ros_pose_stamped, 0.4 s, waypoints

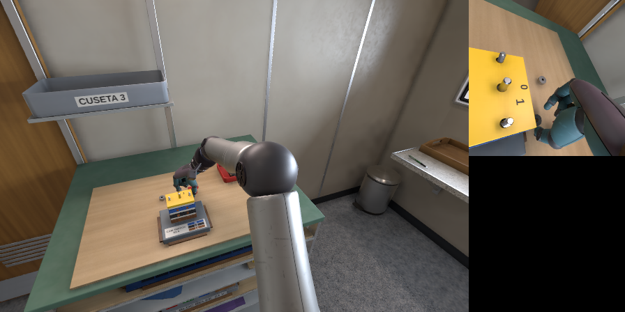R 672 76 52, 0 -1 -100, 62 78 0, 20, tips 15 23 125, 15 71 126, 6 44 74, -10 40 66, -22 39 59. Base. Camera 26 123 625, 78 -29 -55, -34 -94 0
pose: {position: {x: 0.6720, y: 0.0759, z: 0.0523}, orientation: {x: 0.329, y: 0.944, z: -0.003, w: 0.002}}
gripper: {position: 0.0197}
thumb: {thumb_x: 0.0150, thumb_y: 0.0226, thumb_z: 0.1248}
index: {index_x: 0.0150, index_y: 0.0710, index_z: 0.1256}
middle: {middle_x: 0.0060, middle_y: 0.0436, middle_z: 0.0743}
ring: {ring_x: -0.0100, ring_y: 0.0401, ring_z: 0.0664}
little: {little_x: -0.0216, little_y: 0.0393, little_z: 0.0592}
base: {forward: 0.0000, left: 0.0000, turn_left: 0.000}

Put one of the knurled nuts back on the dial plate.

pose: {position: {x: 0.6711, y: 0.0739, z: 0.0517}, orientation: {x: 0.190, y: 0.982, z: -0.001, w: 0.002}}
gripper: {position: 0.0198}
thumb: {thumb_x: 0.0149, thumb_y: 0.0225, thumb_z: 0.1248}
index: {index_x: 0.0147, index_y: 0.0713, index_z: 0.1257}
middle: {middle_x: 0.0058, middle_y: 0.0436, middle_z: 0.0742}
ring: {ring_x: -0.0096, ring_y: 0.0402, ring_z: 0.0663}
little: {little_x: -0.0214, little_y: 0.0393, little_z: 0.0590}
base: {forward: 0.0001, left: -0.0001, turn_left: 0.000}
